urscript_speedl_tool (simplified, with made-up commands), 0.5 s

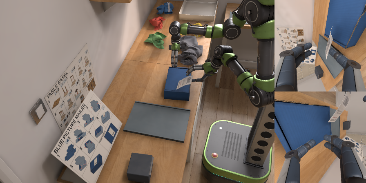R 146 1076 1336, -12 65 -75, -21 -75 -63, 22, tips 0 -22 146, 12 18 146, -12 18 147. L 223 1027 1154, -87 48 8, 47 88 -9, 45, tips 0 31 145, 12 -30 147, -12 -30 147. Base. Camera 1221, -7 70 72, 100 10 0

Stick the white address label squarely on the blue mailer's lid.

right: speedl(in_tool([-0.005, -0.006, -0.019, -0.02, 0.05, 0.04]), a=5)
right: rq_move(214)
right: set_thumb([0.000, 0.000, 0.000])
right: set_index([0.000, 0.000, 0.000])
right: set_middle([0.000, 0.000, 0.000])
left: speedl(in_tool([0.115, -0.018, 0.037, -0.02, -0.14, 0.00]), a=5)
left: rq_move(164)
left: set_thumb([0.000, 0.000, 0.000])
left: set_index([0.000, 0.000, 0.000])
left: set_middle([0.000, 0.000, 0.000])
set_base([0.000, 0.000, 0.000])
